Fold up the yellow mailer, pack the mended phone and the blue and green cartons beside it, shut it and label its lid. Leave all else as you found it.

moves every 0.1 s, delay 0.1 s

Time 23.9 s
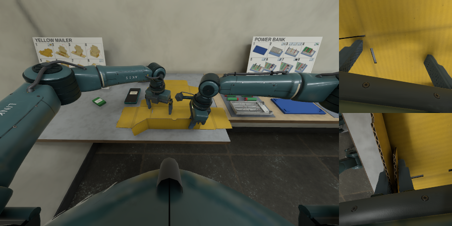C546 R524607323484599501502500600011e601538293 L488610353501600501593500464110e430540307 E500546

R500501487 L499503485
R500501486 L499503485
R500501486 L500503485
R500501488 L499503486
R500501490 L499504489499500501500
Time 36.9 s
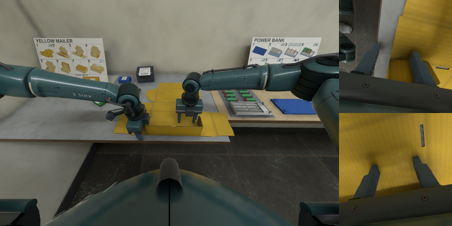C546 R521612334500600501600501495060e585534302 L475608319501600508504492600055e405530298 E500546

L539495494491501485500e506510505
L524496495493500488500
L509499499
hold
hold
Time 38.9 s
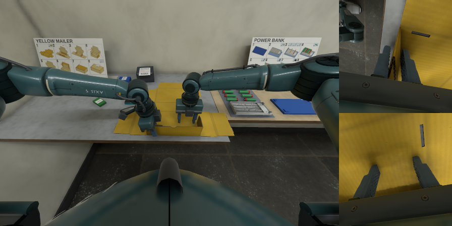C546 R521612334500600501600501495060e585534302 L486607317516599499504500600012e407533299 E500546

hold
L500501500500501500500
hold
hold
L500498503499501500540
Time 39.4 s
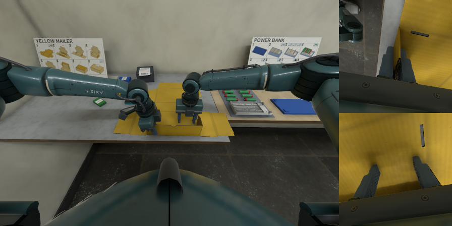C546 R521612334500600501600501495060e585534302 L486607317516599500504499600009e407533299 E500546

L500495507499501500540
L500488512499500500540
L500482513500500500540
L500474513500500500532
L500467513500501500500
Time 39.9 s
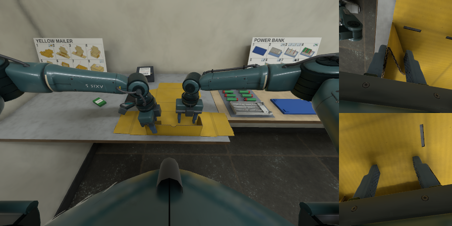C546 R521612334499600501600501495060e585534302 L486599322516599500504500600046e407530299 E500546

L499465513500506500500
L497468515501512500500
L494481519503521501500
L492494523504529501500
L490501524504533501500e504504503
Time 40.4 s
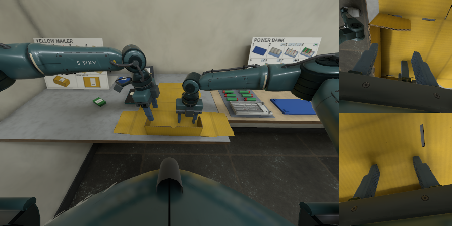C546 R521612334500600501600501495060e585534302 L484586329515599499528497596060e408526299 E500546

L489502523504534501500e503503502
L489502522504534501500
L489503521504533501500
L488503521505533500500
L487503520505533500500
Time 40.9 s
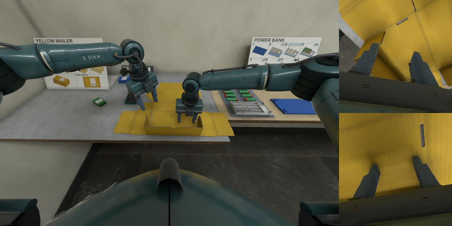C546 R521612334499600501600501495060e585534302 L478586342513599498582491556060e409529300 E500546

L485503519505533501500
L486505518505533501500
L485509519504532501500
L484513521503528501500
L483525525502517501500
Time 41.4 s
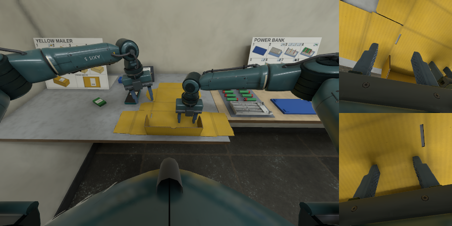C546 R521612334499600501600501495060e585534302 L470589351511599499599489501060e409533301 E500546

L483536528e508516505
L487541525e510516505
L492539518
L497532509
L501523503
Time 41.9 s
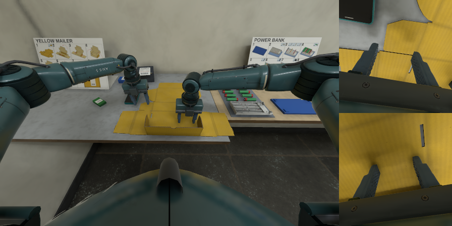C546 R521612334499600501600501495060e585534302 L464607361510599499599490496060e414542303 E500546

L506513501
L509505501
L513504501
L513504500
L510504500
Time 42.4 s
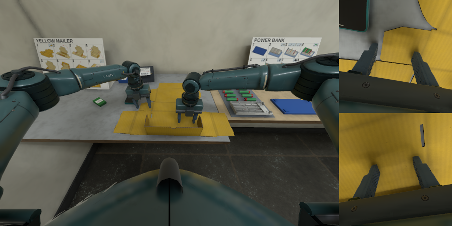C546 R521612334500600501600501495060e585534302 L467610362509600500600491496061e417543304 E500546

hold
hold
L505502500
L504500500
L504496500
L505492500
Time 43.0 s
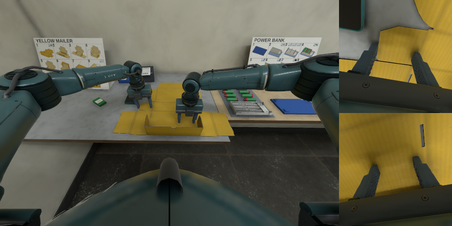C546 R521612334500600501600501495060e586534302 L467610362509600499600491496061e417543304 E500546

L506489500
L507489500
L507489500
L508491500
L507495500
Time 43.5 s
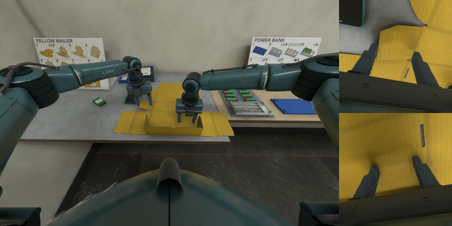C546 R521612334500600501600501495060e586534302 L468604362509600499600491496061e417540304 E500546

hold
L505500500
hold
hold
R503514498 L497514500
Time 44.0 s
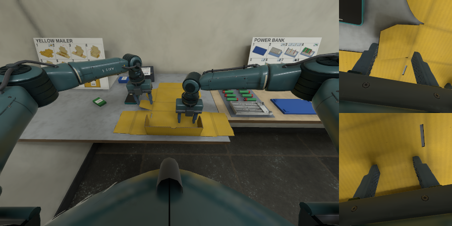C546 R521612334500600501600500495060e586534302 L468603362509600499600491496061e417540304 E500546

L491525501
L496520501
R503513498 L504505501
L511487500
L514473500
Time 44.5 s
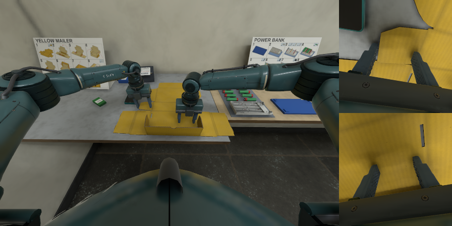C546 R521612334499600501600501495060e586534301 L467609362510600499599490496060e417542304 E500546

L523469500
L530474500
L536484499
L537493499
L537503500
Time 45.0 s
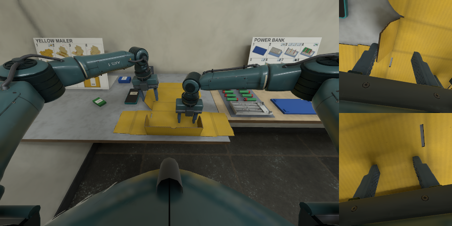C546 R521612334499600501600501495060e586534302 L481596361510599499599490496060e426537307 E500546

L535510500
L530518500
L524523500
L515521500
L508516501
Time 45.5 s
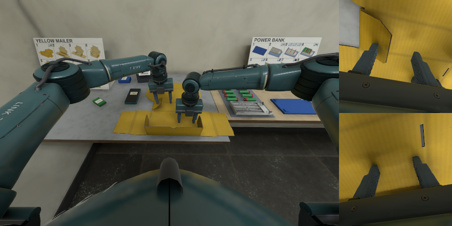C546 R521612334499600501600501495060e585534301 L496603360510600499599490496060e438542308 E500546

L504513501
L503512501
L502508501
R502511498 L499503501
R501500499 L490493502
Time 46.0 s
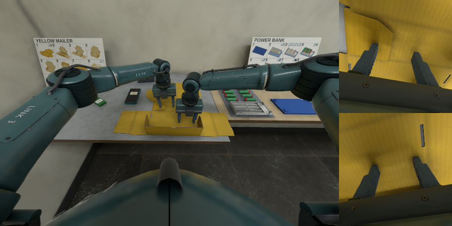C546 R521612334500600501600500495060e585534302 L498608360510600499599490496060e440544308 E500546

R500490500 L479484504
R499488500 L469487507499500503500
R499492500 L465498509497501506500
L463508512495500507500
L466510512495500506500
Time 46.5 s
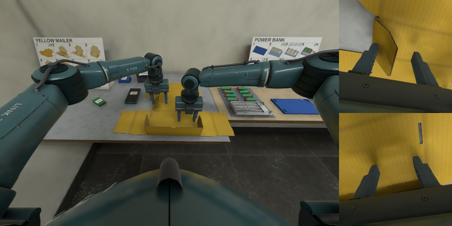C546 R521609334502600500600498495060e585532301 L484604363505600496600495496060e435542308 E500546

L479506507497500504500
L493502502
hold
hold
hold
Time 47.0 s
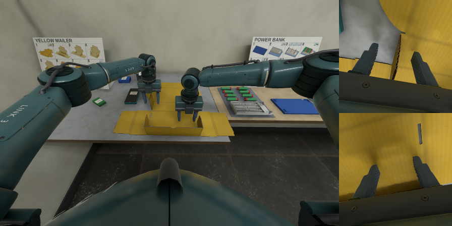C546 R521609334502600500600498496060e585532301 L477606366500600492600500496060e436543308 E500546

hold
hold
L501499500
hold
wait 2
R493501498500500500540e494498502 L500501500500500500460
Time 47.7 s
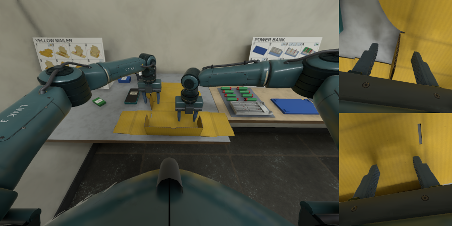C546 R521609334502600500600498496060e585532301 L477606366500600492600500496060e436543308 E500546

R485501495500500501540e488497504 L500501500500500500460
R481500494500500501540 L500501500500500500460
R483502495500500500537 L500500500500500500460
R487508496500500500500 L500500500500500500460
R492514497
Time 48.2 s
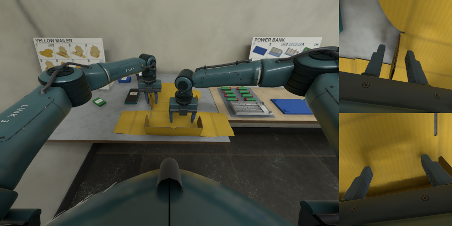C546 R513610331501600499600499496101e578532303 L477606366500600492600500496023e436543308 E500546

R497517497
R501517497
R502518497
hold
hold
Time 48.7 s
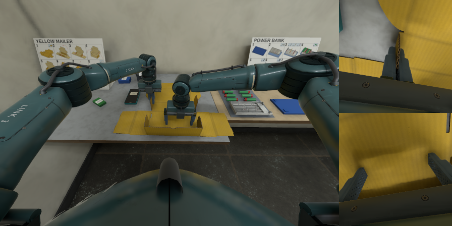C546 R512613331499600501600501495109e579534304 L477606366500600493600500496002e436543308 E500546

L499495493502500500500
L499489484505500500505
L499486477505501500500e469482495
L501487473502502500500
L502492472502502499500
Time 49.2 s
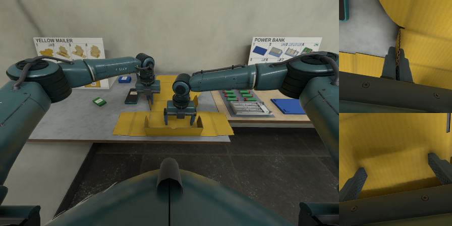C546 R511612330499600500600501498109e579534304 L476601358499600506600501498003e423536306 E500546

L503497470502502499505
L503504469502503500500
L503510471502502500500
L503514473500502499500
L503517477499502500500
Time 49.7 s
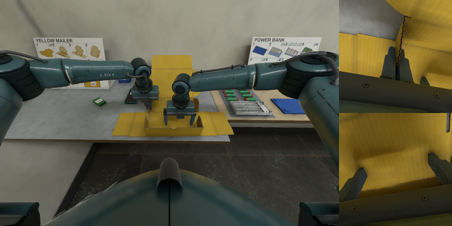C546 R512612331499600500600501498109e579534304 L476602347500599516600500498003e412534302 E500546

L503517482
L503516487497502500500
hold
hold
L503508496
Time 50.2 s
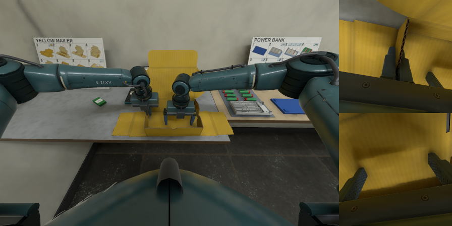C546 R512612331499600500600501498109e579534304 L476605344500599516600500498003e411535302 E500546

hold
hold
hold
L503509497502502500490
L503510497506502500500
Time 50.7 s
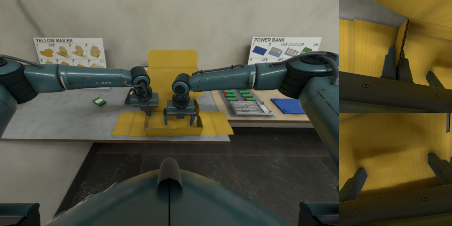C546 R511612331499600500600501498109e579534304 L476605343500598520600500498002e410535301 E500546

L503511497508502500500
L503511497507502500500
L503512498504502500500
R504516500 L503514499
R503509500500502499500
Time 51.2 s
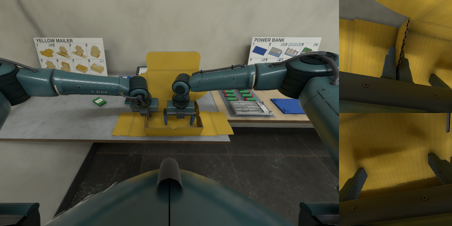C546 R512612331499600500600501498110e579534304 L476607343501594533600500498002e408535300 E500546

R502500500 L503513499
R501491500499501499500e501491499
R499483501500500500500e500488499
R498487501500499501500e501492499 L501513498496502501500
hold
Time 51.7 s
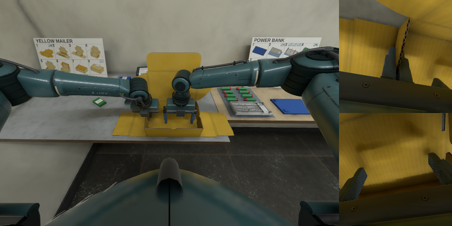C546 R511607330499600500600501498110e579531304 L476607343501594533600500497002e408535300 E500546

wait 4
R500502502
hold
hold
hold
R500479501500500500460
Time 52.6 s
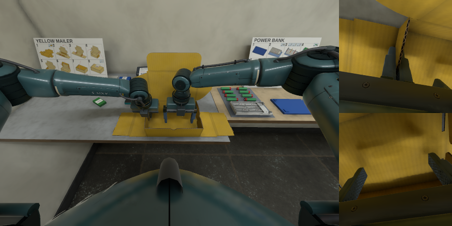C546 R511607331499600500600501498110e579531303 L476607343501594533600500497002e408535300 E500546

R502457501500500500460
R514453500504500499460
R528462500509500499460e529474483
R541472501514500500460e540477476
R548479501516500500460
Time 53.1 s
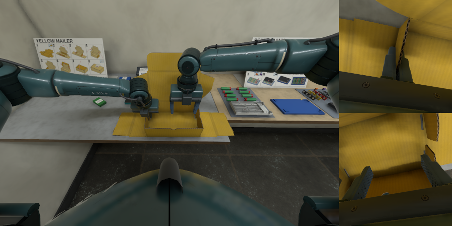C546 R519588330499599510600501498077e591519296 L476607343501594533600500497002e408535300 E500546

R551485502515501501460
R551489504513501502460 L501513498496501500500
R551494507508500505460 L501513498495501497500
R551497509504500508460 L501513498495502493500
R551500510502500510464e539518455 L501512498496502490500
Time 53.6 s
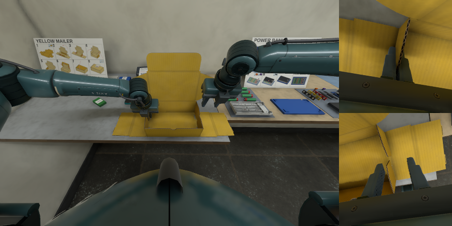C546 R550580332492594533600509498027e618523275 L476607343505594533600496496002e406536299 E500546

R550501510502500510500 L501512498496501489500
R550503511502501510500 L502512498496501490500
R547510510502501511500 L502512498496501491500
R536521507502500511500 L503512498496501493500
R523532504501500510500
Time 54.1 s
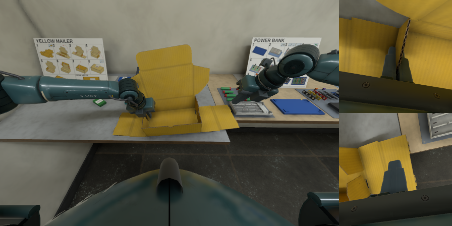C546 R574584336474589538596529498000e631534253 L475608343519593533598481496002e399539295 E500546

R514539503500500510500
R507539502500500510500
R493526501500500508500
R478511501500500506500 L502512497496501500500
R473501502500500504500 L502512497496501502500
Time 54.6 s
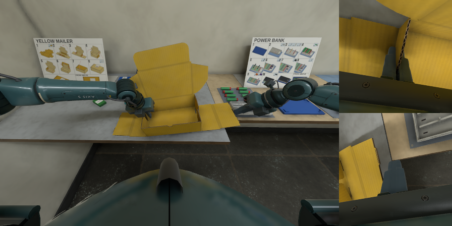C546 R576599337461584538590543498000e632539251 L475608343519593533598481496002e399539295 E500546

R475498501499500503500e496495511 L502512497496501506500
R470495501500499505500e495494513 L503512497496501509500
R468493501500499506500 L505512496495502508500
R472489501500500509500 L504512496495502506500
R475486501500500511500 L504513496495502505500
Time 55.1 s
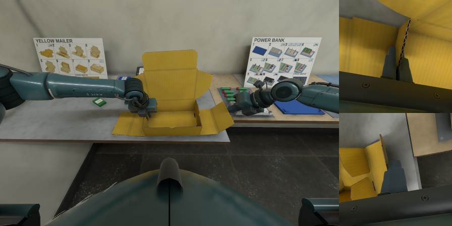C546 R562596337454580538586550498000e630537256 L475607343504594533600497497002e406536299 E500546

R483490501500500508500 L503513496495502503500
R493498501
hold
hold
R496503501499500501540
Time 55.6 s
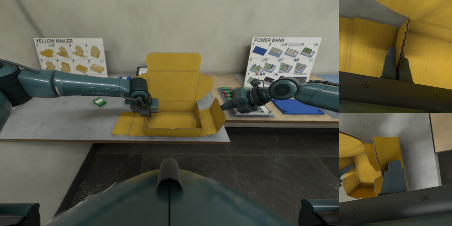C546 R557592337447575539581558498000e630537256 L476607343501594533600500498002e408536300 E500546

R493504500499500502540
R492504500500500503540
R492504500500500503540
R492504500500500503540
R491504500500501503534
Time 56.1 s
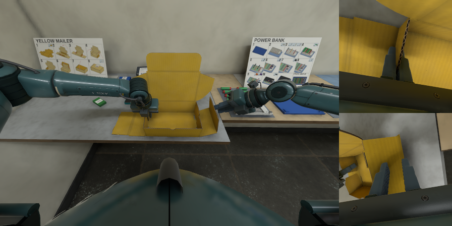C546 R554594337444573539579561498033e630538257 L476608343501594533600500497002e408536300 E500546

R492504500
R491504501500500502500
R486503501 L502512497
R481503501
R475503501
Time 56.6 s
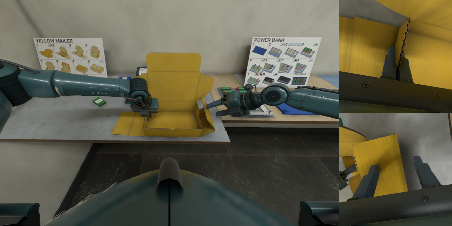C546 R547595337442571540576564498062e628538261 L476608343501594533600500497002e408536300 E500546

R471503502e488493523
R468502502500501497500
R467502502500501494500
R473507502501501486500
R481511503502502479500
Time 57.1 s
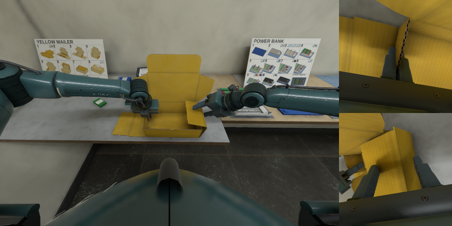C546 R531597337447574540580559497062e619535276 L476609343501594533600500497002e408536300 E500546

R491517503502502472500e464484537
R499522502503502469500e459483536
R511526502502502468500e461486530
R521522501500501471500
R517514501499501482500
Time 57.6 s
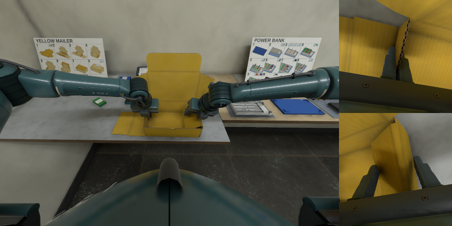C546 R531605337492589544599511496062e600527293 L476607343501594533600500497002e408536300 E500546

hold
R502503501
hold
hold
R501501501500500499460
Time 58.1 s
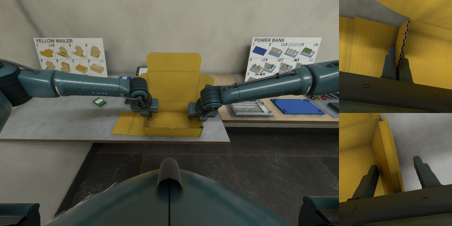C546 R533607337501590544600501496062e599527294 L476607343501594533600500497002e408536300 E500546

R501501501500500499460
R500501501500500500460
R500501501500500500460
R501501501500500500462
hold
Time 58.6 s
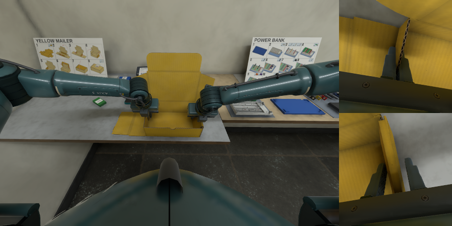C546 R533607337502590544600500496025e599527294 L476607343501594533600500497002e408536300 E500546

hold
hold
hold
hold
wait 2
R499510502499500500507
